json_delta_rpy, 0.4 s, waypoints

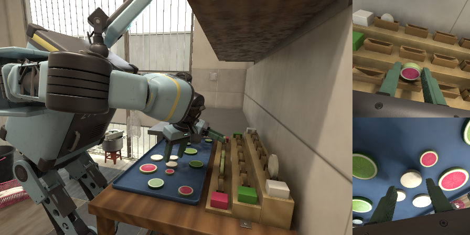R 459 -68 47, -26 19 -95, -57 -82 -1, 51. L 615 131 68, 94 0 -35, 0 -100 0, 35. Base. Camera 619 -645 310, -25 94 -21, 96 27 3

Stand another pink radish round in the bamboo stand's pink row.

{"right": {"position": {"x": -1.1, "y": 1.1, "z": -5.8}, "rotation": {"roll": 0.5, "pitch": 1.3, "yaw": -0.7}}, "left": {"position": {"x": -0.2, "y": -0.6, "z": -0.2}, "rotation": {"roll": -0.1, "pitch": -0.3, "yaw": 0.1}, "grip": 0.30}, "base": {"forward": -0.1, "left": 0.0, "turn_left": 0.0}}
